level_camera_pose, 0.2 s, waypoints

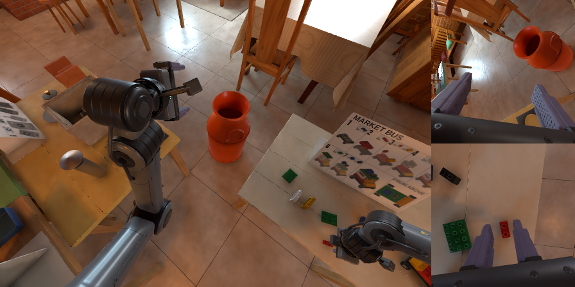R 471 730 -78, 29 95 -12, -38 0 -93, 32. L -91 317 314, 23 61 76, 5 77 -64, 94. Base. Camera 799, 0 90 44, 100 0 0
R618683230529595488462500407032 L477579329523561576505577436094 B500500500

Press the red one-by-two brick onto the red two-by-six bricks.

R617686231529595489466500406032 L477579328523561576505577436094
